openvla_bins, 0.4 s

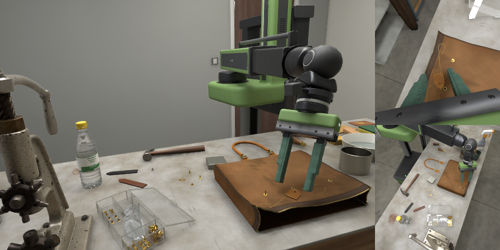R 219 115 501, -26 96 -6, -72 -15 67, 46. Camera 330, -6 -96 -28

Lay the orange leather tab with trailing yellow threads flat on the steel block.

128 129 129 128 128 129 107
